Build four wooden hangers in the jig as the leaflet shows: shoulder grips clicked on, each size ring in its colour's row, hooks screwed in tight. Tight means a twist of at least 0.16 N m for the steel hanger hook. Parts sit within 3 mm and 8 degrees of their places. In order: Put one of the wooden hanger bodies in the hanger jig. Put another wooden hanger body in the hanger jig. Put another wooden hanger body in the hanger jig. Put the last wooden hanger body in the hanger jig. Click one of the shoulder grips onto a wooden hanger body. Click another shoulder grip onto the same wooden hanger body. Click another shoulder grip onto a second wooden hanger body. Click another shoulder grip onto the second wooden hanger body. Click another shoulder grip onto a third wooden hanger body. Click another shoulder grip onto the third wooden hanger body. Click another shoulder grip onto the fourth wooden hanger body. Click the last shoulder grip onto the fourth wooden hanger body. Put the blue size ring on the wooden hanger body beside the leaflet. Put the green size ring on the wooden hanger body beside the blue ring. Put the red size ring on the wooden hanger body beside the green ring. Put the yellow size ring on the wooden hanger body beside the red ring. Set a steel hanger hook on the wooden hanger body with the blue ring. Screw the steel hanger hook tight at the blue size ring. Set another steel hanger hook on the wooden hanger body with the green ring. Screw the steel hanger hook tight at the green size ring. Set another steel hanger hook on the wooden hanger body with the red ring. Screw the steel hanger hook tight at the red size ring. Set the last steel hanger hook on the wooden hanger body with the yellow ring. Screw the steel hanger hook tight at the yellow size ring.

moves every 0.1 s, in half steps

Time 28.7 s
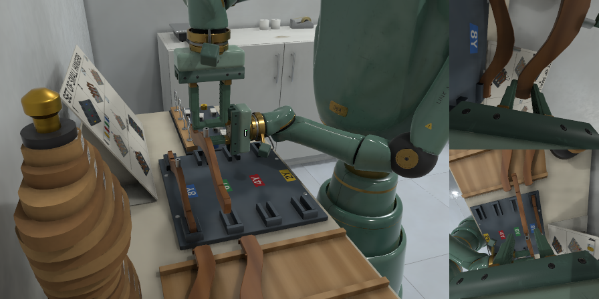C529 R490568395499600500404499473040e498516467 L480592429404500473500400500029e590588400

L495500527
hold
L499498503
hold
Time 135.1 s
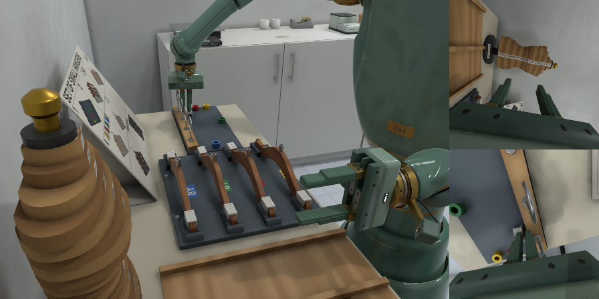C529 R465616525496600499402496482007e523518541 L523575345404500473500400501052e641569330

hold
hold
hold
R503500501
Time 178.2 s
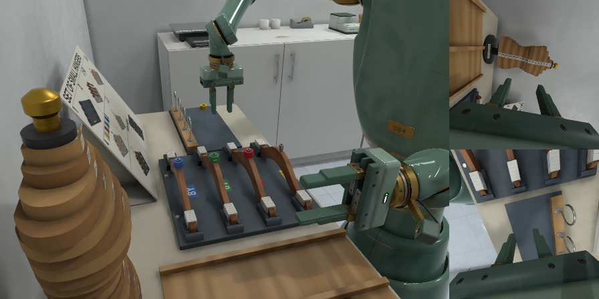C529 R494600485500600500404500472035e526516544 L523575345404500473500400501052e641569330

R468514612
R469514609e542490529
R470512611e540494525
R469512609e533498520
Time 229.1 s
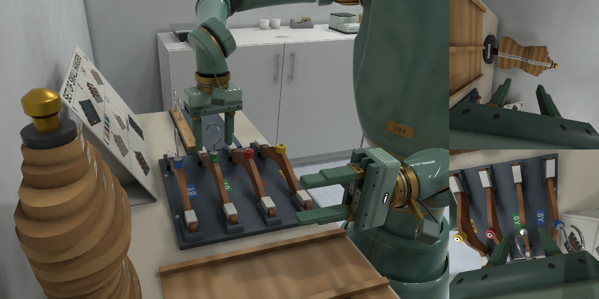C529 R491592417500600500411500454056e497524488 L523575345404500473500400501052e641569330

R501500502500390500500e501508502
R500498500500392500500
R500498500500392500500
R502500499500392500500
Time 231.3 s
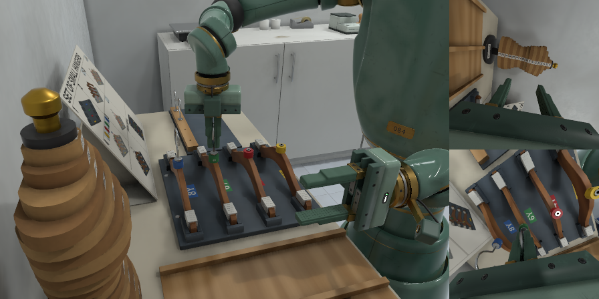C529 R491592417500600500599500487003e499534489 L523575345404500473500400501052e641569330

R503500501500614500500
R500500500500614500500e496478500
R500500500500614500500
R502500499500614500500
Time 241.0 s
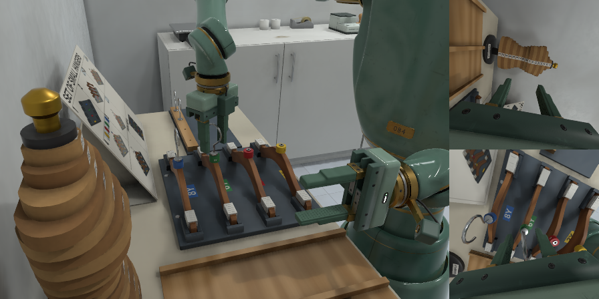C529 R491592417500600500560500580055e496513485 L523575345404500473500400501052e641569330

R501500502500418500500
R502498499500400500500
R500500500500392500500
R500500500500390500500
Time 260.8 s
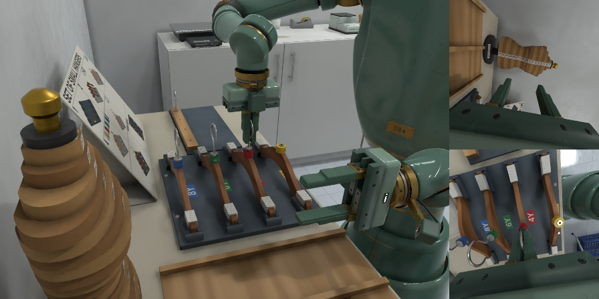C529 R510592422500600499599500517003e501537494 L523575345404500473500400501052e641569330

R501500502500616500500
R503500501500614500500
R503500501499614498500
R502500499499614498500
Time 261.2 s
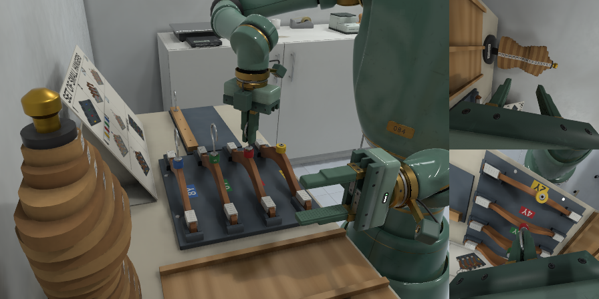C529 R510592422499600499576500434003e500534494 L523575345404500473500400501052e641569330

R502500499499616498500
R503500501499614498500
R503500501499614498500
R502500499499616498500
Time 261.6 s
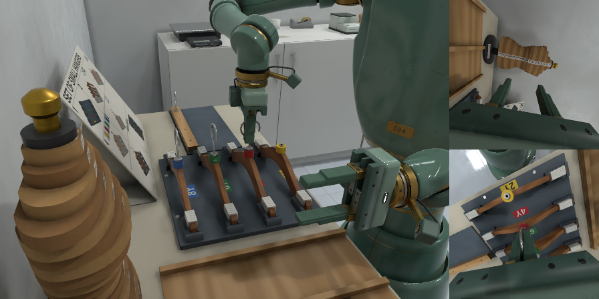C529 R510592423499600499498499400003e499531494 L523575345404500473500400501052e641569330

R504500498498616496500
R503500497498614496500
R503500497497616499500
R503500497497616499500
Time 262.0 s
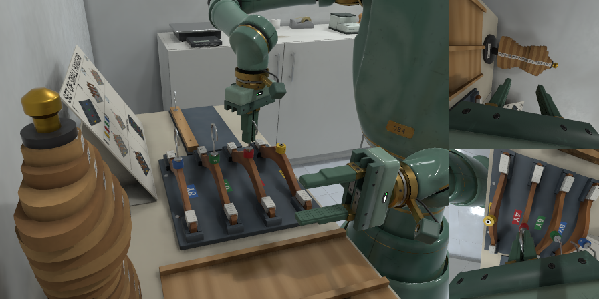C529 R510592423499600500428499431003e498527493 L523575346404500473500400501052e641569330

R503500497497614499500
R502500495497616499500
R500500496497614499500
R500500496497616499500
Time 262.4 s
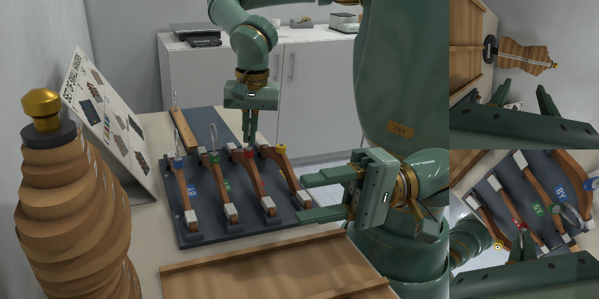C529 R511592423500600500401500512003e498525493 L523575346404500473500400501052e641569330

R500500496498614501500
R500500496496616502500
R498500496496616502500
R498500496498616501500
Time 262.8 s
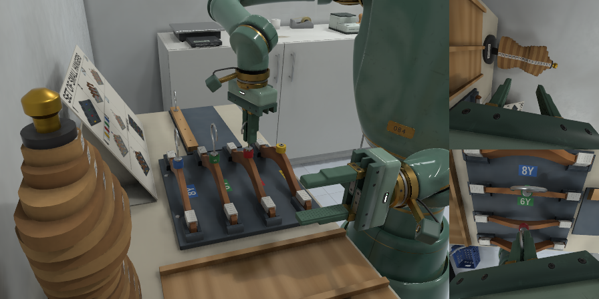C529 R511592423500600500455500589003e497522492 L523575345404500473500400501052e641569330

R498500496498616501500
R497500499499616503500
R497500499499606503500
R498500501499566503500
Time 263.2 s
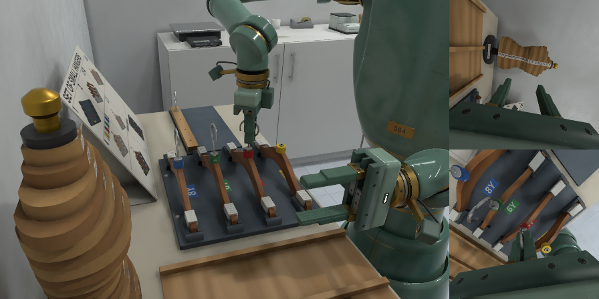C529 R511592422500600499539500592003e497519491 L523575345404500473500400501052e641569330

R498500501499522503500
hold
hold
R498500501501494502540
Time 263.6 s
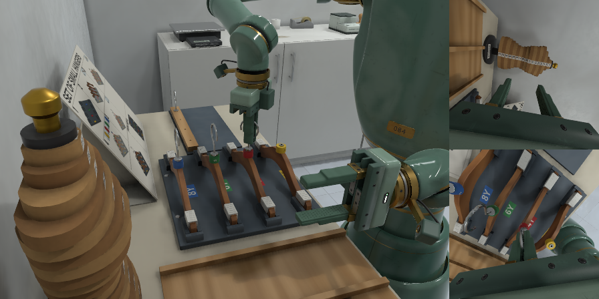C529 R511592422500600499548501588003e497519491 L523575345404500473500400501052e641569330

R498500501501484502540
R498500501498464501540
R500498500498444501517
R502498499501418502500
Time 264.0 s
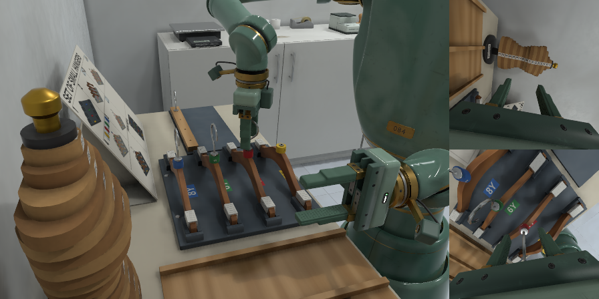C529 R510592422500600499524501597056e497519492 L523575345404500473500400501052e641569330

R502500499501398502500
R500500500500394500500
R501500502500392500500
R501500502501392502500
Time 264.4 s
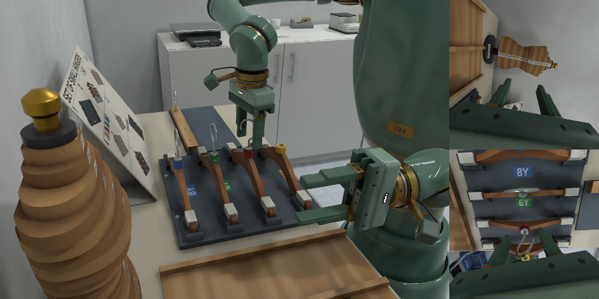C529 R510592422500600499446501584056e497522492 L523575345404500473500400501052e641569330

R500498500501390502500
R502498499501390502500
R502500499500392500500e503520503
R500500500500392500500
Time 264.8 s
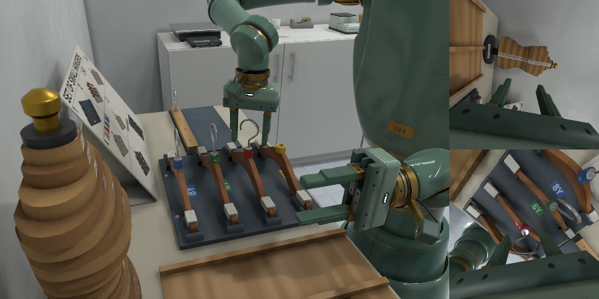C529 R511592422499600499403500526056e498526493 L523575345404500473500400501052e641569330

R501500502501392502500
R501500502501390502500
R500500500501392502500
R500498500501390502500
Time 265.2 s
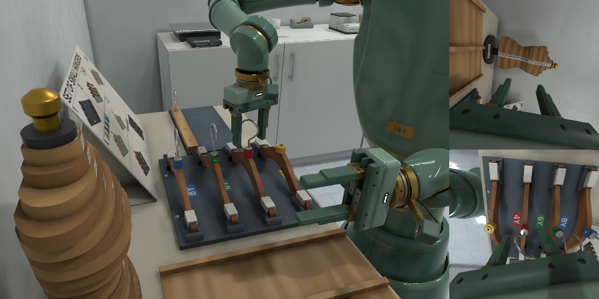C529 R511592422500600499416499446056e498528493 L523575345404500473500400501052e641569330

R500500500500390500500
R500500500500390500500
R501500502501390502500
R502498499501390502500
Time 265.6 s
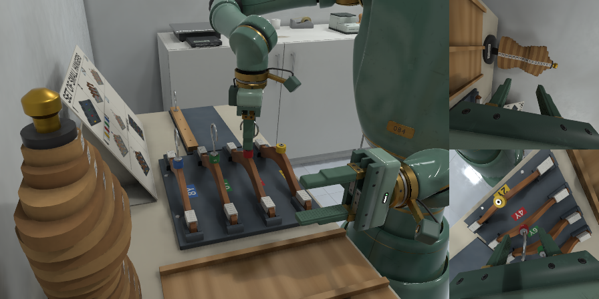C529 R510592422500600499485499401056e499531494 L523575345404500473500400501052e641569330

R502498499500392500500
R500500500500392500500
R501500502500392500500
R501500502501390502500
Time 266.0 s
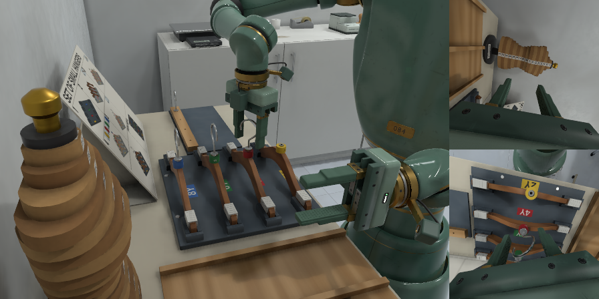C529 R510592422500600500571500430056e500534494 L523575345404500473500400501052e641569330

R502498499498392501500
R502498499500390500500
R501500502501390502460
R500500500501390502460
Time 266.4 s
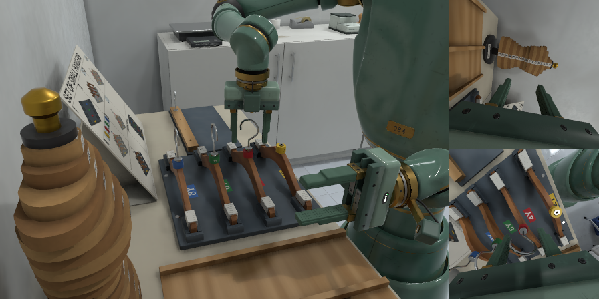C529 R511592422499600499600501506041e501537494 L523575345404500473500400501052e641569330

R500500500500400500460
R500500500500440500484
R501500502500480500500
hold
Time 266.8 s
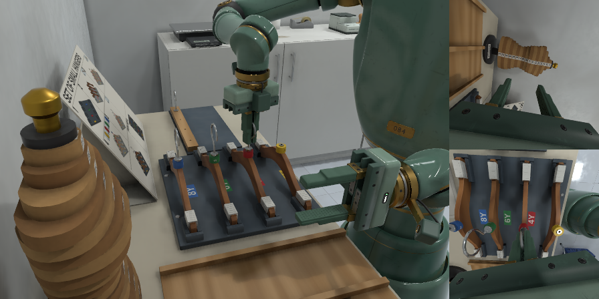C529 R511592422500600499585501552003e501539494 L523575345404500473500400501052e641569330

hold
hold
hold
R500500500500550500500
R500500500500598500500
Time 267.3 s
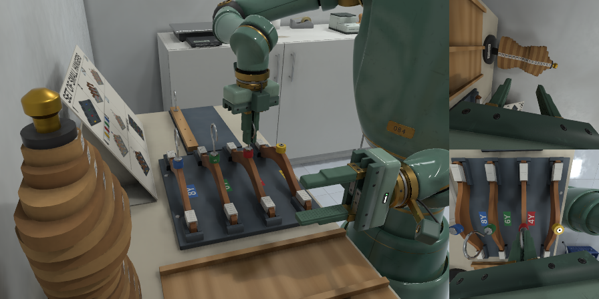C529 R511592422500600499592500538003e501538494 L523575345404500473500400501052e641569330

R500500500500614500500
R500500500500614500500
R503500501500614500500
R503500501499616498500
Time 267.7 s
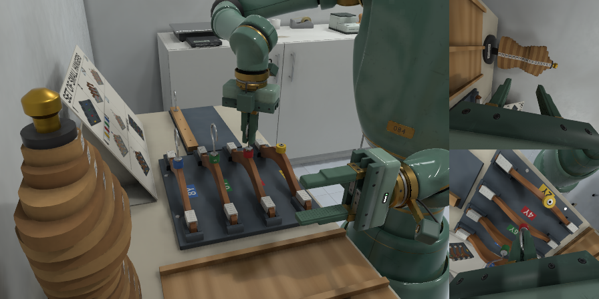C529 R510592422499600499588500453003e500535494 L523575345404500473500400501052e641569330

R503500501499614498500
R502500499499614498500
R502500499499614498500
R502500499499616498500
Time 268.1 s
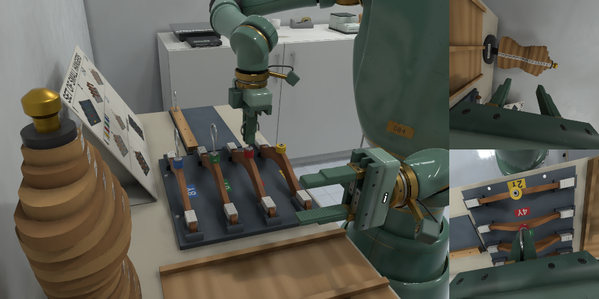C529 R510592422499600499520500402003e499531494 L523575345404500473500400501052e641569330

R502500499499614498500
R504500498499616498500
R504500498497616499500
R503500497497616499500
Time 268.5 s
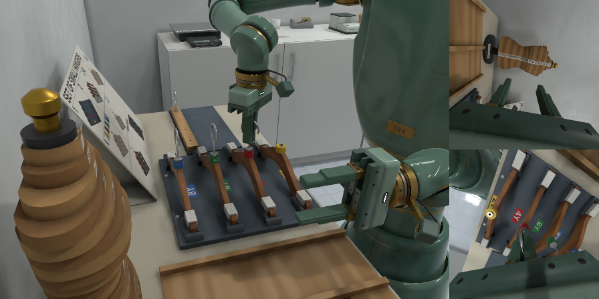C529 R510592423499600500437499423003e498528493 L523575346404500473500400501052e641569330

R501500497499616498500
R500500496497616499500
R502500495497616499500
R502500495497614499500
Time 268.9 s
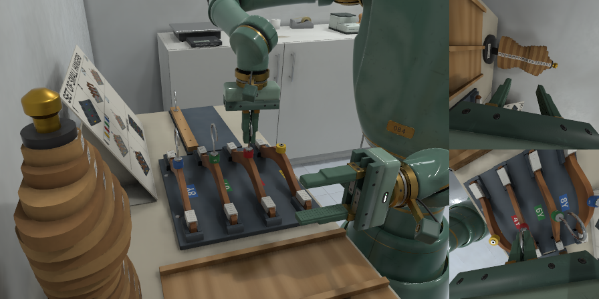C529 R511592423500600500400500500003e498525493 L523575346404500473500400501052e641569330

R500500496498614501500
R500500496498616501500
R500500496498616501500
R498500496498616501500
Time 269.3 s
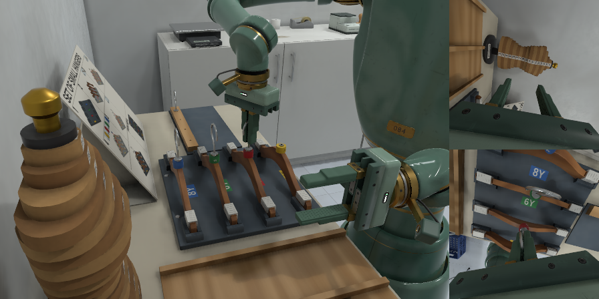C529 R511592423500600500437500577003e497522492 L523575345404500473500400501052e641569330

R498500496498616501500e499494498
R499500498499616503500
R499500498499616503500
R497500499499606503500
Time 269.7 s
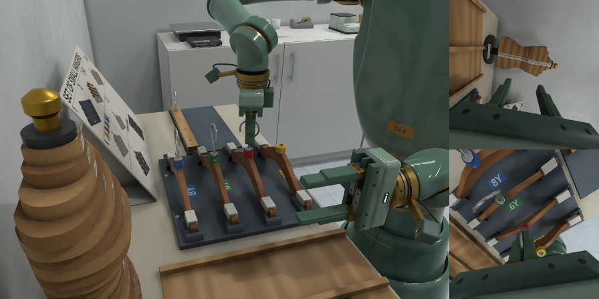C529 R511592422500600500520500598003e497520491 L523575345404500473500400501052e641569330

R497500499498566501500
R498500501
hold
hold
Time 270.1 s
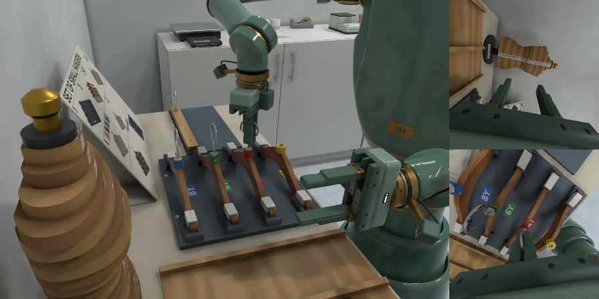C529 R511592422500600499548500588003e497519491 L523575345404500473500400501052e641569330

R498500501499494503540
R498500501499484503540
R500500500501464502540
R503500501500444500520
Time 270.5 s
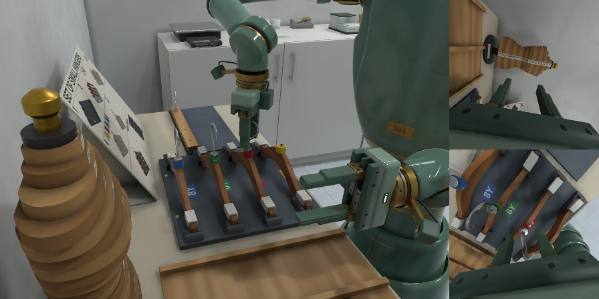C529 R510592422499600500535501594045e497520491 L523575345404500473500400501052e641569330

R502500499500418500500
R500498500500400500500
R500498500500392500500
R501500502501392502500
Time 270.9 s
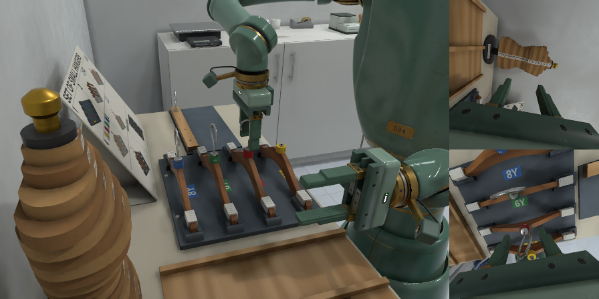C529 R510592422500600499465501594056e497522492 L523575345404500473500400501052e641569330

R500500500501390502500
R502500499500392500500
R502498499500392500500
R501498502501390502500
